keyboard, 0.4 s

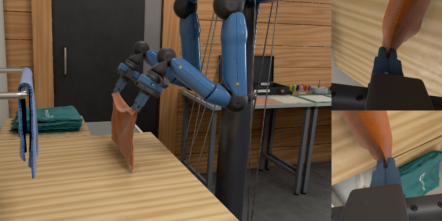R -213 328 1741, -47 87 -16, -82 -50 -28, 4. L -97 328 1400, -47 87 -17, 82 50 28, 4. Base. Camera 1384, 1 23 97, 100 -4 0

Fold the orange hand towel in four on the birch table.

R> a29 f22 s2 i1 l4 x4 L> a26 f23 s5 i2 l5 x4
